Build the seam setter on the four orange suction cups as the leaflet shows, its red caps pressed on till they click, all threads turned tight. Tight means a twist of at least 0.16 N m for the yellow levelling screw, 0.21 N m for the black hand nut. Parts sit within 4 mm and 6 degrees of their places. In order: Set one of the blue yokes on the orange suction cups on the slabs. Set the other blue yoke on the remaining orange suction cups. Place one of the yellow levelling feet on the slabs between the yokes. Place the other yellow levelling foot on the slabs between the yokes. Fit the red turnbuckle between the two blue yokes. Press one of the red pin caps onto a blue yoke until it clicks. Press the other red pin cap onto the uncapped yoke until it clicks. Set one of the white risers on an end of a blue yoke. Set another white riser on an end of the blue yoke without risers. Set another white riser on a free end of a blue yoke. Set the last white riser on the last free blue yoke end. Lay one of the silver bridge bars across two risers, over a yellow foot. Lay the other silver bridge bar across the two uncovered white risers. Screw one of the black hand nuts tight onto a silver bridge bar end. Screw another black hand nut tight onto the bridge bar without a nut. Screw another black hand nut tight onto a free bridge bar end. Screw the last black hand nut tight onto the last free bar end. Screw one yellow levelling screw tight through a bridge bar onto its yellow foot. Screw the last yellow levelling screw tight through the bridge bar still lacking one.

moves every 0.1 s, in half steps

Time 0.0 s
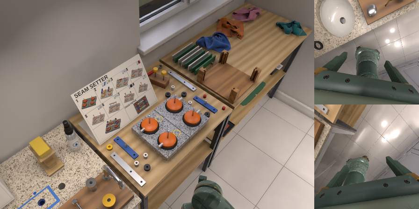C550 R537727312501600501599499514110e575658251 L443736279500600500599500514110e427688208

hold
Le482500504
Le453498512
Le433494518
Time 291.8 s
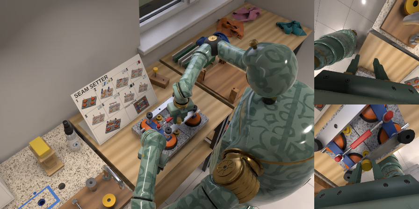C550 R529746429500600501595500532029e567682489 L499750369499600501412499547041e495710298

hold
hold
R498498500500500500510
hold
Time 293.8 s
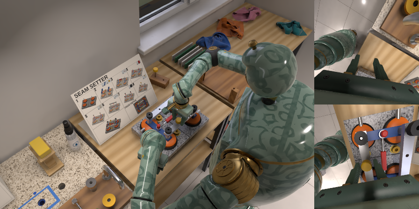C550 R529746429500600501417499556039e570696487 L499750369499600501412499547041e494710298

R500500500500388500500
R500500500500388500500
R500500500500388500500e507530491
R502500500498388500500
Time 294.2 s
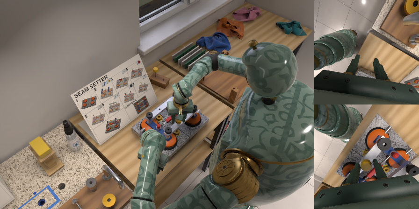C550 R529746429500600501403500475039e572702486 L499750369499600501412499547041e494710298

R502500500498388500500
R500498500500388500500e507530485
R500500498500386500500
R502500498500388500500
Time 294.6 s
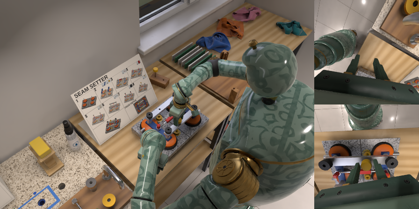C550 R529746429500600501455500411039e573709483 L499750369499600501412499547041e494710298

R502500500500388500500
R500500500498388500500e503514492
R500500500498388500500e502504498
R500500500500388500500e500498502
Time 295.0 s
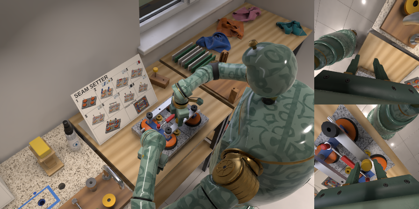C550 R529746429500600500537500407039e574712481 L499750369499600501412499547041e495710298

R502500500500390500500
R502498500498410500500e500498502
R500498500498432500477
R500500500500462500500
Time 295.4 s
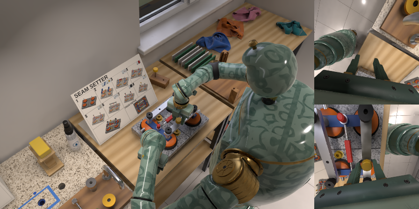C550 R529746429500600500588500452029e574712481 L499750369499600501412499547041e494710298

hold
hold
R500500500500504500500
R500500500500526500500
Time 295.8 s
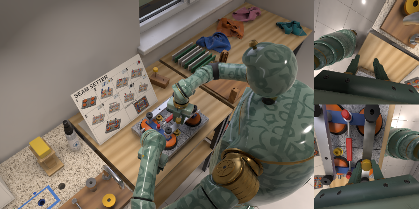C550 R529746429500600501590500456028e574712481 L499750369499600501412499547041e494710298

R500500500500554502500
R500500500502582500500
R500500500502602500500
R500500500502612500500e495474513
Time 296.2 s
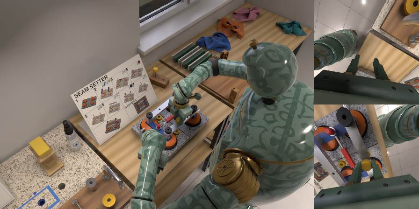C550 R529746429500600500560500420028e573707484 L499750369499600501412499547041e494710298

R500500500502612500500
R500500500502612500500
R500500500502612500500e491472509
R500500500502612500500
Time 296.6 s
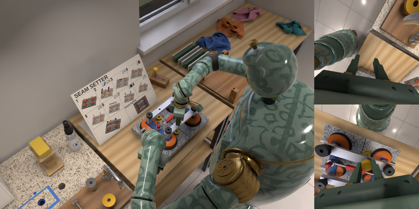C550 R529746429500600500470500405028e572701486 L499750369499600501412499547041e495710298

R500500500502614500500
R500500500502614500500e490474505
R500500500502612498500
R500500500502612498500
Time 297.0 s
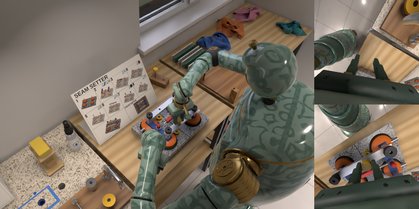C550 R529746429499600500408499460028e571695488 L499750369499600501412499547041e494710298

R500500500502612498500e492474503
R500500500502612498500
R500500500502614498500
R498500500502614498500e492476501
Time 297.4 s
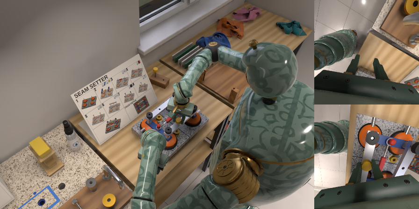C550 R529746429499600500410499543028e569689489 L499750369499600501412499547041e495710298

R498500500502612498500
R498500500500612500500
R498500500500614500500
R498500500500614500500e494480501
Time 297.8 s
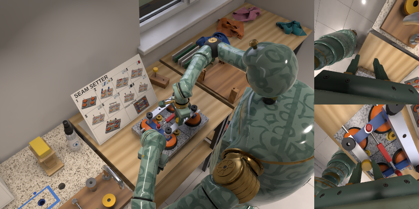C550 R529746428500600500472499596028e568684489 L499750369499600501412499547041e495710298

R498500500502612500500
R498500502502612500500
R498500502502612500500
R498500502502612500500e496480498
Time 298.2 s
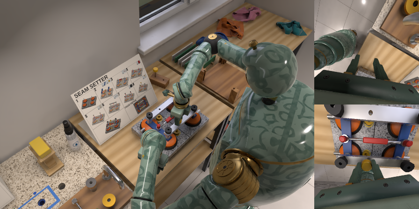C550 R529746428500600500554500584028e566678489 L499750369499600501412499547041e494710298

R498500502502610500500
R498500502502592500500
R498500502502570500500
R498500502502538500500
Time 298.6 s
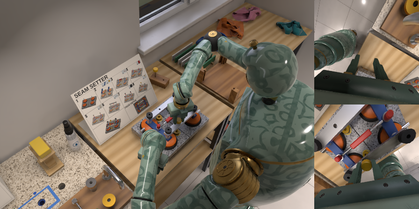C550 R529747428499600500595501531028e566674489 L499750369499600501412499547041e495710298

hold
hold
R498500502502498500510
hold
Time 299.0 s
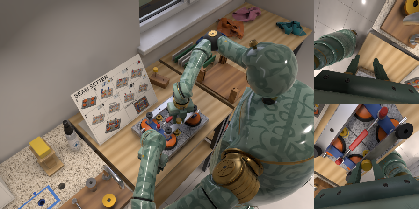C550 R529747429499600500597501525039e566674489 L499750369499600501412499547041e495710298

hold
hold
R502498500500496500500
R502500500500474500500
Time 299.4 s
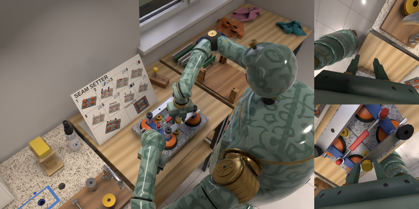C550 R529747429500600501596500527038e565674489 L499750369499600501412499547041e495710298

R500500500500448500500
R500500498500418500500e504524502
R502500498500398500500
R502500500500390500500
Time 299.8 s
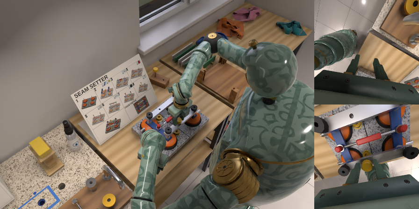C550 R529747429499600501566500575038e566678489 L499750369499600501412499547041e495710298

R500498500500388500500
R500500500500386498500e506528501
R500500500500388498500
R502500500500388500500
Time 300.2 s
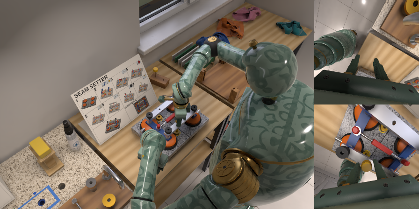C550 R529747429500600501487499599038e567683489 L499750369499600501412499547041e495710298

R502498500500388500500
R502500500500388500500e506528499
R500500500498388500500
R500500500498386500500
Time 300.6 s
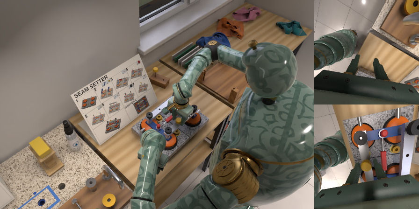C550 R529747429500600500418500557038e569689489 L499750369499600501412499547041e494710298

R500500500500386500500
R502500498500388500500e505526493
R502498498500388500500
R502500500500388500500
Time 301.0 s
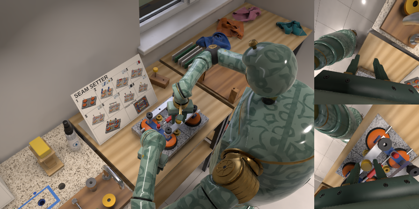C550 R529746429500600501403500475038e570694488 L499750369499600501412499547041e495710298

R500500500500388500500e505530493
R500500500498388500500
R502500500498388500500
R500498500500388502500
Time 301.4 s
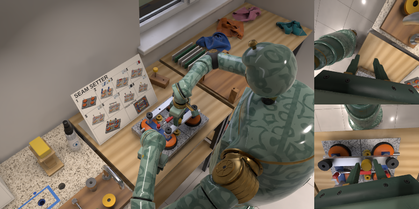C550 R529747429500600500446500416038e571700487 L499750369499600501412499547041e494710298

R500500498500388500500e507530489
R500500500500388500500
R502500500500388500500
R502498498498388500500e507530487
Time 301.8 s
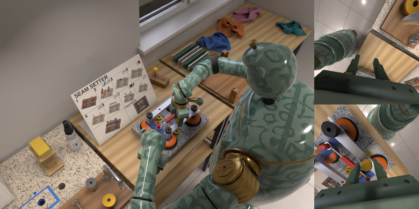C550 R529747429500600501537501407038e573705484 L499750369499600501412499547041e495710298

R502500498498390500500
R500500500500408500500
R500500500500432500478
R500500500500462500500
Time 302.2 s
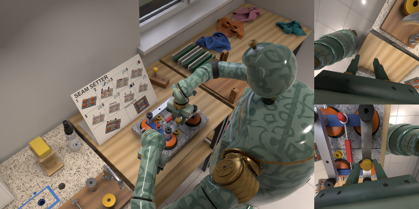C550 R529747429500600501588500452031e574711482 L499750369499600501412499547041e494710298

hold
hold
R500500502500506500500
R500500502500528500500e500498502
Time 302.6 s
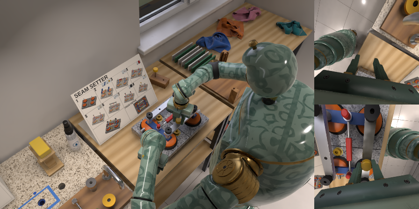C550 R529747428500600500590500456028e574711482 L499750369499600501412499547041e494710298

R500500502502554500500
R500500502502582500500
R500500502502602500500e495474513
R500500502502612500500
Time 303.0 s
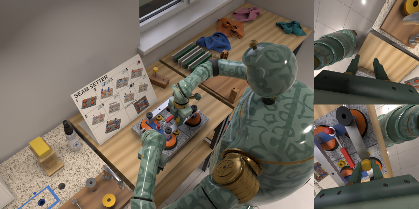C550 R529747428500600500552500415028e573707484 L499750369499600501412499547041e495710298

R500500502502614500500
R500500502502614500500e491470511
R500500500502612500500
R500500500502612500500
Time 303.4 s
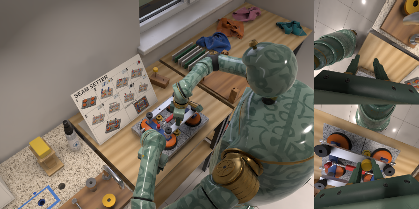C550 R529747429499600500470499405028e572701486 L499750369499600501412499547041e495710298

R500500500502614498500e490472505
R500500500502612498500
R500500500502612498500
R500500500502614498500e490474503
